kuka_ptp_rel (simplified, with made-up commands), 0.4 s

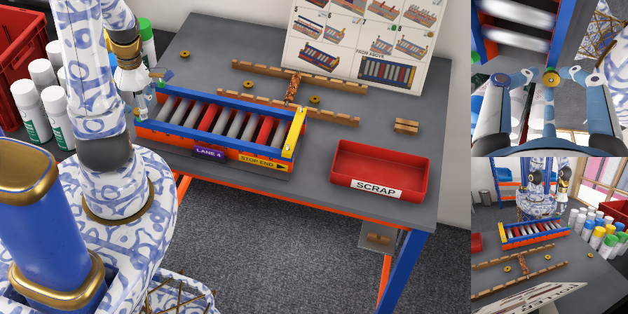R joints -33 8 -14 139 3 33 -150, 331 94 104, -1 -1 -100, -97 23 0, 39, tips 0 -28 146, 24 13 146, -24 13 147. Torso joints 539. Base. Camera -529 -518 1077, 61 25 -75, 36 -93 -1

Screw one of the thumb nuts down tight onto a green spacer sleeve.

PTP_REL {A1 1.99, A2 0.13, A3 2.26, A4 0.08, A5 -0.56, A6 -0.27, A7 -13.41}
GRIP(38.7)
